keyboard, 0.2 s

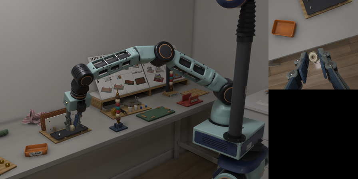R -279 508 1117, -29 89 36, 79 1 61, 24. Base. Camera 677, 0 30 95, 100 1 0

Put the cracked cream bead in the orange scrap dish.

> a5 f5 s14 e1 x5
